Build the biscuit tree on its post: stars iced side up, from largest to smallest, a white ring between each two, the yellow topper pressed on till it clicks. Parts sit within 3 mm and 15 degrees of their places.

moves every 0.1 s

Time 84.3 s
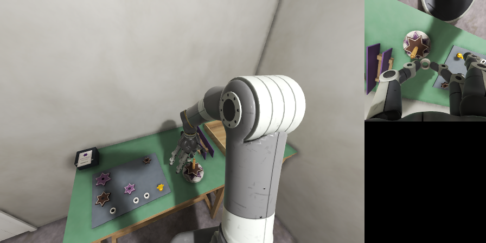C539 R514665376499600500422499438021t500477676i530599675m500521678r470598674e533534301

R532495517500502499500
R517497509
hold
R500500500
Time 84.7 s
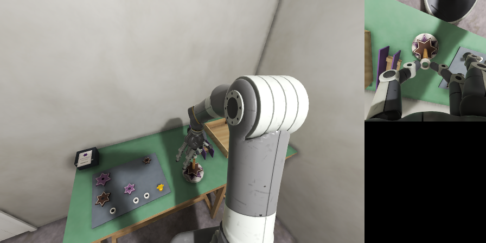C539 R520664379500600500421500439021t500477676i530599675m500521678r470598674e536534302

hold
R500501500
R499506500
R499511500
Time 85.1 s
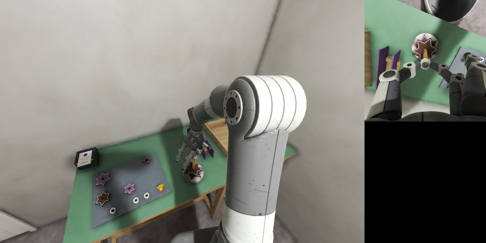C539 R520666379500600500421500439021t500477676i530599675m500521678r470598674e536535303

R499512500
R500510500
R500509500
R500509500
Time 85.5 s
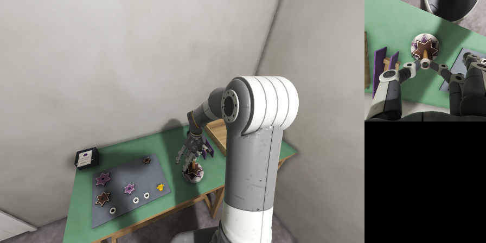C539 R520671379500600500421500439021t500477676i530599675m500521678r470598674e536536306

R500510500
R500510499
R500514500
R500520500
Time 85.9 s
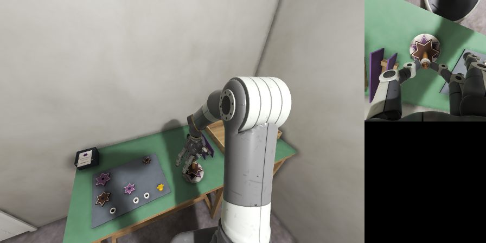C539 R520676379500600500421500439021t500477676i530599675m500521678r470598674e535538309

R500527500
R500532500
R500530500
R500525500
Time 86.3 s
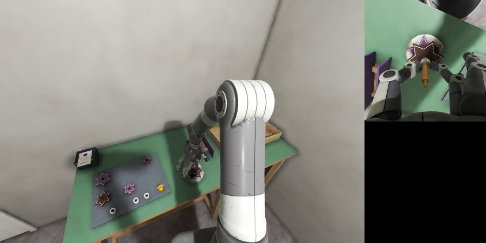C539 R520688379500600500421500439021t500477676i530599675m500521678r470598674e535543318

R500517500
R500510500i500499500m500495499r500499501
R500505499t500501500m500498500r500499500
R500502499t500499500i500501500m500501500r500500499
